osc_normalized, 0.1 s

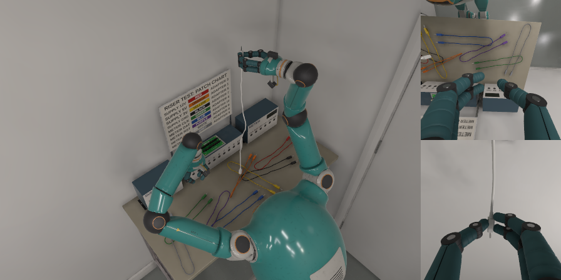R 373 -80 1674, 98 18 -9, -18 98 0, 6, tips 0 -12 145, 12 12 146, -12 11 146. L 369 187 1213, 5 1 -100, 0 100 1, 22, tips 0 20 145, 12 -19 147, -12 -19 147. Base. Camera -338 569 2305, 56 -38 -74, -62 -78 -8

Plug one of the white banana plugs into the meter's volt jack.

[0.000, 0.000, 0.000, 0.000, 0.000, 0.000, 1.00, 0.000, 0.000, 0.000, 0.000, 0.000, 0.000, 0.000, 0.000, 0.000, 0.000, 0.000, 0.000, 0.000, 0.000, 0.000, 0.66, 0.000, 0.000, 0.000, 0.000, 0.000, 0.000, 0.000, 0.000, 0.000, 0.000, 0.000, 0.000]
